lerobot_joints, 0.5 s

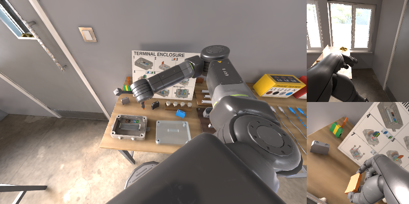R joints 90 46 -103 128 49 -97 118, 403 -196 91, 0 0 -100, 84 -55 0, 27, tips 15 17 124, 15 75 125, 6 44 68, -10 40 61, -21 39 55. L joints 77 122 -30 139 75 -71 102, 293 444 449, 74 -9 -66, -40 -86 -33, 96, tips 15 12 123, 21 -106 124, 4 -106 125, -13 -107 122, -28 -104 102. Torso joints 348. Base. Head -32 50. Camera 58 -41 555, 53 -34 -78, -54 -84 0
{"right_j1.pos": 90.2, "right_j2.pos": 45.8, "right_j3.pos": -103.0, "right_j4.pos": 128.4, "right_j5.pos": 48.8, "right_j6.pos": -97.0, "right_j7.pos": 117.6, "right_grip.pos": 28, "right_thumb_x.pos": 15.0, "right_thumb_y.pos": 17.4, "right_thumb_z.pos": 124.4, "right_index_x.pos": 15.4, "right_index_y.pos": 74.8, "right_index_z.pos": 125.3, "right_middle_x.pos": 6.2, "right_middle_y.pos": 43.9, "right_middle_z.pos": 68.2, "right_ring_x.pos": -9.5, "right_ring_y.pos": 39.9, "right_ring_z.pos": 60.5, "right_little_x.pos": -21.1, "right_little_y.pos": 39.5, "right_little_z.pos": 54.7, "left_j1.pos": 76.6, "left_j2.pos": 122.0, "left_j3.pos": -30.4, "left_j4.pos": 139.3, "left_j5.pos": 75.3, "left_j6.pos": -70.8, "left_j7.pos": 102.1, "left_grip.pos": 100, "left_thumb_x.pos": 15.0, "left_thumb_y.pos": 12.0, "left_thumb_z.pos": 123.1, "left_index_x.pos": 21.1, "left_index_y.pos": -105.6, "left_index_z.pos": 124.2, "left_middle_x.pos": 4.0, "left_middle_y.pos": -106.2, "left_middle_z.pos": 125.3, "left_ring_x.pos": -12.6, "left_ring_y.pos": -106.9, "left_ring_z.pos": 121.5, "left_little_x.pos": -28.2, "left_little_y.pos": -104.4, "left_little_z.pos": 102.2, "t1.pos": 348.2, "forward.pos": 0.0, "left.pos": 0.0, "turn_left.pos": 0.0, "pan.pos": -32.3, "tilt.pos": 50.5}

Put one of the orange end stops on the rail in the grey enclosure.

{"right_j1.pos": 101.3, "right_j2.pos": 18.1, "right_j3.pos": -107.4, "right_j4.pos": 122.1, "right_j5.pos": 67.2, "right_j6.pos": -100.8, "right_j7.pos": 139.6, "right_grip.pos": 12, "right_thumb_x.pos": 16.2, "right_thumb_y.pos": 36.3, "right_thumb_z.pos": 121.2, "right_index_x.pos": 17.4, "right_index_y.pos": 55.6, "right_index_z.pos": 121.2, "right_middle_x.pos": 6.2, "right_middle_y.pos": 43.9, "right_middle_z.pos": 63.8, "right_ring_x.pos": -9.5, "right_ring_y.pos": 40.9, "right_ring_z.pos": 57.2, "right_little_x.pos": -21.2, "right_little_y.pos": 40.9, "right_little_z.pos": 51.5, "left_j1.pos": 76.3, "left_j2.pos": 122.3, "left_j3.pos": -30.2, "left_j4.pos": 139.3, "left_j5.pos": 75.5, "left_j6.pos": -70.6, "left_j7.pos": 102.1, "left_grip.pos": 100, "left_thumb_x.pos": 15.0, "left_thumb_y.pos": 12.0, "left_thumb_z.pos": 123.1, "left_index_x.pos": 21.1, "left_index_y.pos": -105.6, "left_index_z.pos": 124.2, "left_middle_x.pos": 4.0, "left_middle_y.pos": -106.2, "left_middle_z.pos": 125.3, "left_ring_x.pos": -12.6, "left_ring_y.pos": -106.9, "left_ring_z.pos": 121.5, "left_little_x.pos": -28.2, "left_little_y.pos": -104.4, "left_little_z.pos": 102.2, "t1.pos": 347.9, "forward.pos": 0.1, "left.pos": 0.0, "turn_left.pos": 0.0, "pan.pos": -32.3, "tilt.pos": 50.5}
